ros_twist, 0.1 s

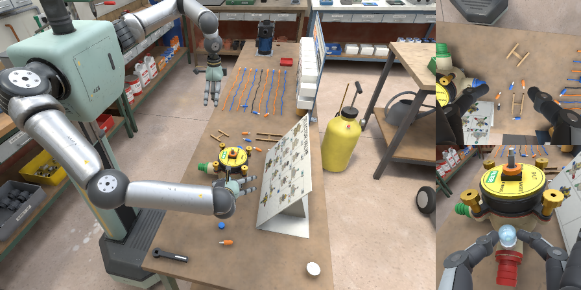R 581 -54 110, -12 85 -51, 99 14 0, 24, tips 0 -22 145, 23 102 130, 0 19 146, -23 103 129. L 455 303 283, 0 0 -100, -1 100 0, 57, tips 0 38 145, 23 -103 129, 0 -36 147, -23 -103 129. Base. Camera 726 -681 857, -21 73 -65, 97 23 -5

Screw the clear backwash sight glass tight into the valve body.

right_twist: {linear: {x: -0.006, y: -0.002, z: -0.002}, angular: {x: -0.03, y: 0.00, z: -0.91}}
right_gripper: {position: 0.005}
right_thumb: {thumb_x: 0.000, thumb_y: 0.014, thumb_z: -0.010}
right_index: {index_x: 0.000, index_y: -0.040, index_z: 0.020}
right_middle: {middle_x: 0.000, middle_y: -0.022, middle_z: -0.014}
right_ring: {ring_x: 0.000, ring_y: -0.032, ring_z: 0.021}
left_twist: {linear: {x: -0.006, y: -0.007, z: 0.004}, angular: {x: 0.00, y: 0.00, z: 0.00}}
left_gripper: {position: 0.057}
left_thumb: {thumb_x: 0.000, thumb_y: 0.000, thumb_z: 0.000}
left_index: {index_x: 0.000, index_y: 0.000, index_z: 0.000}
left_middle: {middle_x: 0.000, middle_y: 0.000, middle_z: 0.000}
left_ring: {ring_x: 0.000, ring_y: 0.000, ring_z: 0.000}
cmd_vel: {linear: {x: 0.000, y: 0.000}, angular: {z: 0.00}}
